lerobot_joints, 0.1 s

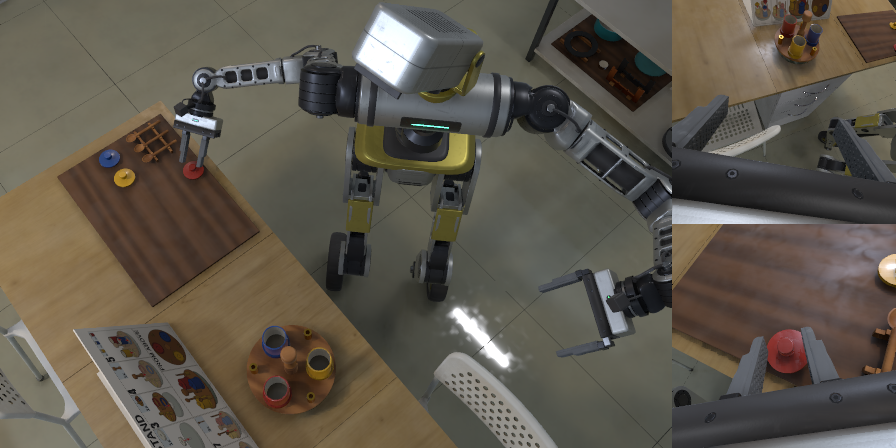R joints -48 2 79 92 -83 70 -80, 25 -564 55, 75 -15 -64, -20 -98 -1, 36. L joints 59 60 -31 93 -66 89 -43, 467 248 380, 16 -75 -65, -97 -24 4, 110. Torso joints 432. Base. Camera 864 -127 1511, -43 -3 -90, -10 99 2
{"right_j1.pos": -47.9, "right_j2.pos": 1.6, "right_j3.pos": 78.5, "right_j4.pos": 91.7, "right_j5.pos": -82.9, "right_j6.pos": 69.7, "right_j7.pos": -80.4, "right_grip.pos": 33, "left_j1.pos": 58.9, "left_j2.pos": 60.0, "left_j3.pos": -30.7, "left_j4.pos": 93.4, "left_j5.pos": -65.9, "left_j6.pos": 88.7, "left_j7.pos": -42.7, "left_grip.pos": 100, "t1.pos": 432.3, "forward.pos": 0.0, "left.pos": 0.0, "turn_left.pos": 0.0}

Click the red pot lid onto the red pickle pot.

{"right_j1.pos": -46.5, "right_j2.pos": 2.1, "right_j3.pos": 77.1, "right_j4.pos": 89.9, "right_j5.pos": -84.0, "right_j6.pos": 68.5, "right_j7.pos": -81.5, "right_grip.pos": 33, "left_j1.pos": 58.9, "left_j2.pos": 60.0, "left_j3.pos": -30.7, "left_j4.pos": 93.4, "left_j5.pos": -65.9, "left_j6.pos": 88.7, "left_j7.pos": -42.8, "left_grip.pos": 100, "t1.pos": 432.3, "forward.pos": 0.0, "left.pos": 0.0, "turn_left.pos": 0.0}
